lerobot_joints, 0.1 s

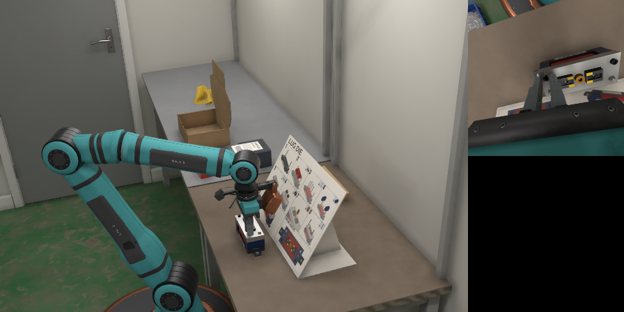R joints 6 -33 134 0 79 -20, 321 -30 83, 0 -1 -100, -24 97 -1, 14. Base. Camera 360 -1512 1108, -4 89 -46, 100 1 -6
{"j1.pos": 6.2, "j2.pos": -33.0, "j3.pos": 133.6, "j4.pos": -0.3, "j5.pos": 79.3, "j6.pos": -20.2, "grip.pos": 13, "forward.pos": 0.0, "left.pos": 0.0, "turn_left.pos": 0.0}

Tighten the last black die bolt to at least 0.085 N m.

{"j1.pos": 6.3, "j2.pos": -33.0, "j3.pos": 133.6, "j4.pos": -0.3, "j5.pos": 79.3, "j6.pos": -56.3, "grip.pos": 13, "forward.pos": 0.2, "left.pos": -0.1, "turn_left.pos": 0.0}
